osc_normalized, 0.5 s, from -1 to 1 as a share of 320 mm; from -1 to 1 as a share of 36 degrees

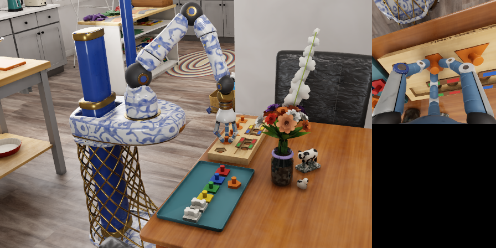R 391 139 786, 0 0 -100, 71 71 0, 21, tips 0 -18 146, 17 10 146, -15 9 146. Base. Camera 943 -1432 1604, -39 83 -41, 91 40 -6

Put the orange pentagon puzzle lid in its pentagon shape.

[0.000, -0.003, 0.068, 0.000, 0.000, 0.000, 0.60, 0.000, -0.003, 0.002, -0.002, -0.001, 0.003, -0.004, 0.002, 0.000, 0.000, 0.000, 0.000]
